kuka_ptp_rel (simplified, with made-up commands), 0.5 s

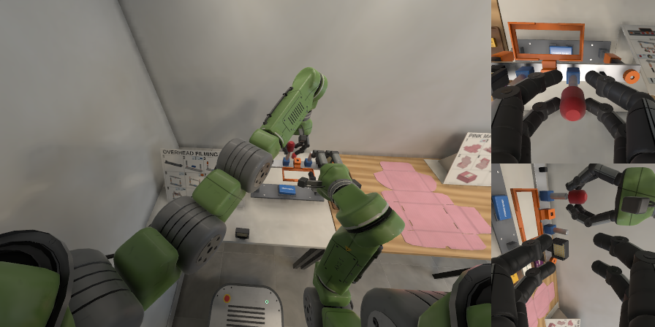R joints -1 -15 30 148 132 129 133, 458 -198 1250, 87 -1 -50, 50 2 87, 45, tips 18 -31 147, 18 31 147, -18 31 147, -18 -30 147. L joints -33 65 23 20 128 138 71, 603 -144 1174, -1 0 -100, 0 100 0, 25, tips 18 21 147, 18 -20 146, -18 -21 146, -18 21 147. Torso joints 825. Base. Camera 110 3 1667, 63 4 -77, 7 -100 0

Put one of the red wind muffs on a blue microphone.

R: PTP_REL {A1 -0.04, A2 0.00, A3 0.02, A4 -0.01, A5 -0.05, A6 0.02, A7 -0.01}
R: GRIP(45.6)
L: PTP_REL {A1 0.05, A2 -1.63, A3 -1.42, A4 2.04, A5 1.34, A6 -1.88, A7 1.29}
L: GRIP(24.8)
